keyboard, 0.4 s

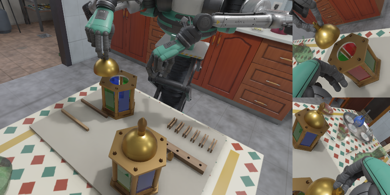R -113 249 561, -1 100 0, -13 0 -99, 11, tips 14 33 124, 24 60 125, 6 59 125, -10 43 56, -22 42 51. L 79 313 575, -1 100 1, 99 1 17, 30, tips 15 -24 124, 24 -69 125, 6 -70 125, -10 -40 66, -21 -39 59. Base. Camera 515, 6 60 80, 99 -10 0

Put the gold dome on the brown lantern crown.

R> d35 f28 w21 x11 thumb 1 2 -1 index 0 -1 0 middle 0 -2 -1 little 0 0 -1 L> x1
